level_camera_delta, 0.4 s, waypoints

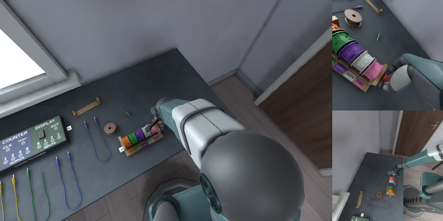R -26 681 279, 17 96 -22, -45 28 85, 11, tips 16 27 124, 15 63 125, 7 44 65. Base. Head 72 63. Camera 735, 0 89 45, 100 0 0

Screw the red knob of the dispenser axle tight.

R499501502424500470489t501523492i504477491m500501498 B500500500 E500500
